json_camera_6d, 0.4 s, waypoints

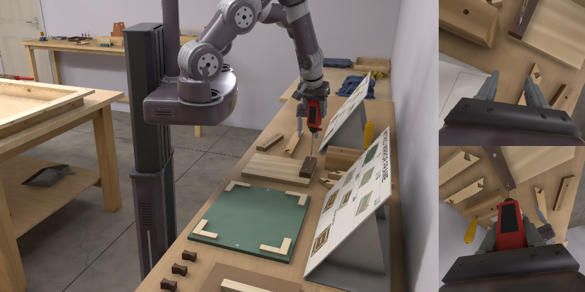R 341 -121 1383, 24 71 66, -81 -23 55, 46. L 355 -44 1571, -5 100 -6, -99 -4 11, 54. Base. Camera 659, 0 -92 -39
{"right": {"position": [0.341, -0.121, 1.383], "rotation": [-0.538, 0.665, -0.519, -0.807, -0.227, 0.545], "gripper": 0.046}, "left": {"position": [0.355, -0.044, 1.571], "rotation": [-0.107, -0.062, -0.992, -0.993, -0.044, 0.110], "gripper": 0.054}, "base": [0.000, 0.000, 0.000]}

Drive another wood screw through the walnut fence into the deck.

{"right": {"position": [0.340, -0.106, 1.389], "rotation": [-0.538, 0.664, -0.519, -0.806, -0.227, 0.546], "gripper": 0.036}, "left": {"position": [0.355, -0.044, 1.571], "rotation": [-0.107, -0.062, -0.992, -0.993, -0.044, 0.110], "gripper": 0.054}, "base": [0.000, 0.000, 0.000]}
